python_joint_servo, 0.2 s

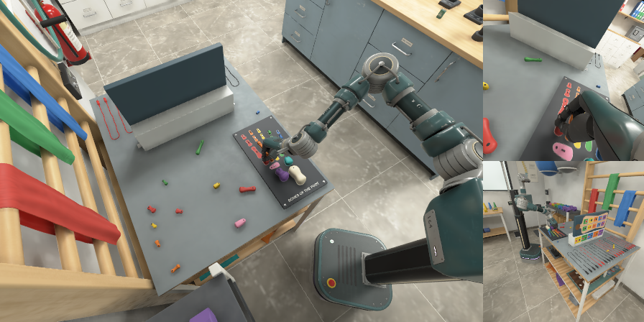R joints 101 54 -122 109 45 -67 125, 581 -249 851, 20 18 -96, 66 -75 -1, 0, tips 12 46 122, 23 45 124, 6 45 63, -10 42 57, -22 42 52. Torso joints 638. Base. Camera 568 234 1692, 11 -47 -88, -98 -19 -2
arm.servo_j([1.765, 0.951, -2.135, 1.903, 0.792, -1.166, 2.183])
arm.gripper.move(0.000)
arm.move_thumb(0.012, 0.046, 0.122)
arm.move_index(0.023, 0.045, 0.124)
arm.move_middle(0.006, 0.045, 0.063)
arm.move_ring(-0.010, 0.042, 0.057)
arm.move_little(-0.022, 0.042, 0.052)
torso.move(0.638)
base.move(0.000, 0.000, 0.000)

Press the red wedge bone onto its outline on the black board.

arm.servo_j([1.778, 0.714, -2.087, 1.786, 0.992, -1.392, 2.277])
arm.gripper.move(0.006)
arm.move_thumb(0.014, 0.027, 0.124)
arm.move_index(0.017, 0.065, 0.126)
arm.move_middle(0.006, 0.045, 0.071)
arm.move_ring(-0.010, 0.040, 0.065)
arm.move_little(-0.021, 0.040, 0.059)
